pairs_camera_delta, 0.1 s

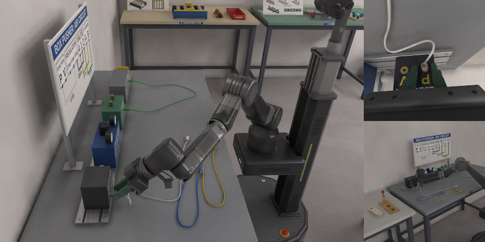R -206 228 1000, -74 60 32, 7 53 -84, 29. Base. Camera 791, 3 -85 -53

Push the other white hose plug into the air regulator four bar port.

position x=+17 y=-19 z=-6 rotation rx=+0.0 ry=+0.9 rz=+0.5 | base forward=+0 left=+0 turn_left=+0.0
